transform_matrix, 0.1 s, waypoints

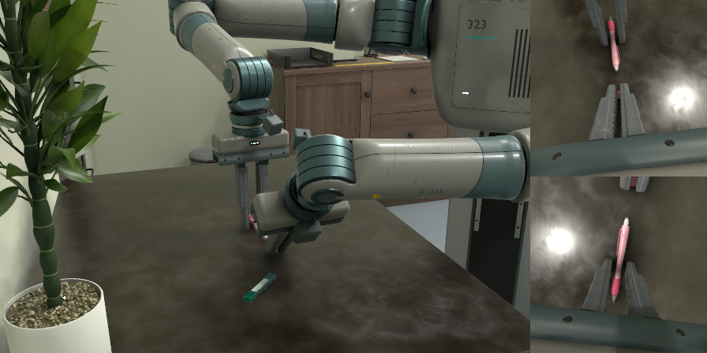R 475 -360 13, 1 1 -100, 77 -64 0, 22. L 552 -268 17, -46 -54 -71, -76 65 0, 7. Camera 1248 127 408, -81 -48 -32, -50 86 -3
right matrix: 0.643 0.766 0.008 0.475 0.766 -0.643 0.007 -0.360 0.010 0.001 -1.000 0.013; gripper: 0.022
left matrix: -0.458 -0.764 -0.455 0.552 -0.542 0.646 -0.538 -0.268 0.704 0.001 -0.710 0.017; gripper: 0.007

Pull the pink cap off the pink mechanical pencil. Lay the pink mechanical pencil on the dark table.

right matrix: 0.642 0.767 0.000 0.474 0.767 -0.642 0.004 -0.359 0.003 -0.002 -1.000 0.012; gripper: 0.039
left matrix: -0.450 -0.766 -0.460 0.553 -0.540 0.643 -0.543 -0.268 0.712 0.004 -0.703 0.017; gripper: 0.036
